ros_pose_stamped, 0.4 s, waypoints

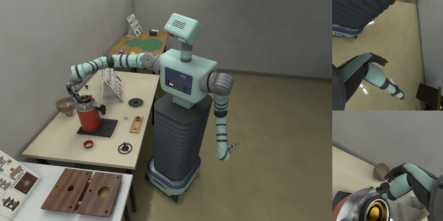R 464 -530 996, 0 1 -100, 10 -99 -1, 36, tips 13 15 104, 18 64 105, 3 64 105. L -130 396 652, -89 44 7, 31 49 82, 81, tips 13 10 103, 18 -89 104, 3 -90 105. Base. Camera 894 466 1633, -65 -44 -62, -59 81 5
right_pose: {position: {x: 0.4635, y: -0.5304, z: 0.9958}, orientation: {x: -0.999, y: -0.051, z: 0.002, w: 0.004}}
right_gripper: {position: 0.0357}
right_thumb: {thumb_x: 0.0127, thumb_y: 0.0154, thumb_z: 0.1041}
right_index: {index_x: 0.0178, index_y: 0.0638, index_z: 0.1053}
right_middle: {middle_x: 0.0030, middle_y: 0.0636, middle_z: 0.1053}
left_pose: {position: {x: -0.1304, y: 0.3961, z: 0.6524}, orientation: {x: 0.167, y: -0.663, z: -0.476, w: 0.554}}
left_gripper: {position: 0.0806}
left_thumb: {thumb_x: 0.0127, thumb_y: 0.0103, thumb_z: 0.1033}
left_index: {index_x: 0.0178, index_y: -0.0890, index_z: 0.1043}
left_middle: {middle_x: 0.0035, middle_y: -0.0895, middle_z: 0.1052}
base: {forward: 0.0000, left: 0.0000, turn_left: 0.000}

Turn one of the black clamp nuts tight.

right_pose: {position: {x: 0.4712, y: -0.5555, z: 0.9944}, orientation: {x: -0.999, y: -0.052, z: 0.001, w: 0.003}}
right_gripper: {position: 0.0290}
right_thumb: {thumb_x: 0.0132, thumb_y: 0.0169, thumb_z: 0.1044}
right_index: {index_x: 0.0179, index_y: 0.0636, index_z: 0.1053}
right_middle: {middle_x: 0.0030, middle_y: 0.0630, middle_z: 0.1053}
left_pose: {position: {x: -0.1299, y: 0.3967, z: 0.6521}, orientation: {x: 0.167, y: -0.663, z: -0.476, w: 0.554}}
